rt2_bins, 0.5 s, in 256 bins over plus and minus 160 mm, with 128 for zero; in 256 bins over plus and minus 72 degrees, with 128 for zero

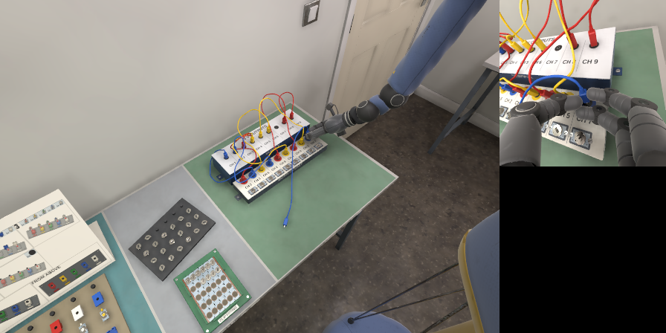R 445 -743 60, 71 -13 -70, -47 -82 -32, 0, tips 0 -12 160, 15 15 162, -15 0 156. Base. Camera 494 119 921, 15 -60 -79, -98 -20 -4

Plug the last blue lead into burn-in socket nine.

0 124 129 127 125 132 128 255 128 127 129 128 128 128 128 128 129 128 128 128
